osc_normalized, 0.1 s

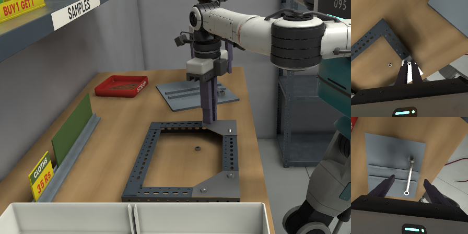R 345 -389 69, -3 0 -100, -100 -7 3, 102. L 443 -76 52, 0 0 -100, -70 -71 0, 12. Base. Camera 677 832 478, -14 -90 -41, -98 19 -7

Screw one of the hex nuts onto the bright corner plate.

[0.000, 0.000, 0.000, 0.000, 0.000, 0.000, -0.60, 0.000, 0.002, -0.001, 0.000, 0.000, 0.000, 0.64, 0.000, 0.000, 0.000]
